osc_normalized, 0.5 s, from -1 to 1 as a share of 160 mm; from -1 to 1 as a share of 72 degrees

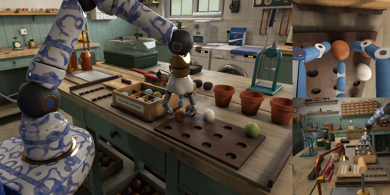R 363 -328 68, 24 5 -97, 68 -72 13, 47, tips 0 -31 146, 28 16 147, -27 16 147. Base. Camera -300 -538 386, 83 43 -36, 46 -89 -2

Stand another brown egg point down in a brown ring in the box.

[-0.003, 0.000, -0.031, 0.000, 0.000, 0.000, 0.56, 0.000, 0.051, 0.000, -0.048, -0.028, 0.000, 0.007, -0.006, 0.000, 0.000, 0.000, 0.000]
